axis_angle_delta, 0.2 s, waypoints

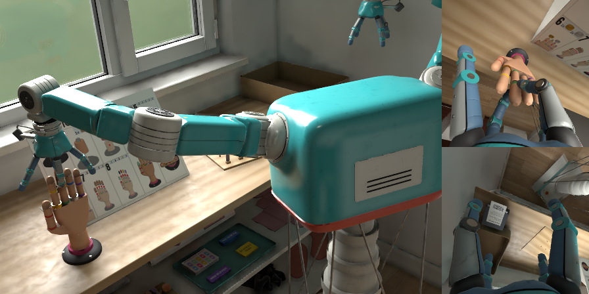R 437 -324 328, 0 0 -100, 0 100 0, 126, tips 0 -73 123, 72 0 123, 0 72 123, -72 0 123. L 140 731 225, 2 1 -100, 99 10 2, 12, tips 0 13 122, 85 0 118, 0 -12 122, -75 0 122. Base. Camera -936 692 797, 84 -28 -46, -35 -93 -7

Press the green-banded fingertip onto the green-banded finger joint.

right position: 0.0 0.1 0.0
left position: 0.0 0.1 -0.9; rotation: -0.74 0.59 -0.33 0.1; gripper: 0.0; thumb: 0.0 -1.3 -0.7; index: 0.0 0.0 0.0; middle: 0.0 1.9 -1.1; ring: 0.0 0.0 0.0
base: 0.0 0.0 0.0
